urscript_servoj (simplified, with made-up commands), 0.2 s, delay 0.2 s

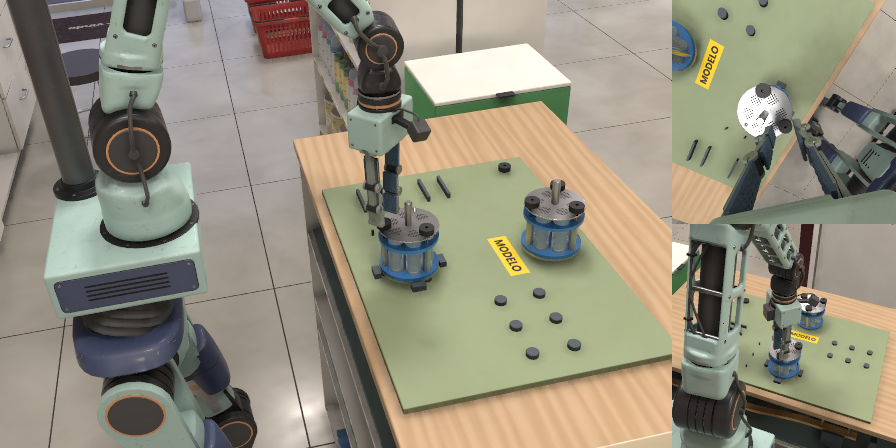R joints -6 14 -9 127 4 39 41, 394 -12 145, 0 0 -100, -72 -70 0, 33. Torso joints 437. Base. Camera 148 -1032 832, 13 82 -56, 98 -20 -7
servoj([-0.1120, 0.2363, -0.1605, 2.2240, 0.0613, 0.6846, 0.7102])
rq_move(193)
set_torso([0.437])
set_base([0.000, 0.000, 0.0000])

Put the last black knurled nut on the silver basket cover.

servoj([-0.1738, 0.3235, -0.0897, 2.0364, 0.0408, 0.7762, 0.6582])
set_base([0.000, 0.000, 0.0001])
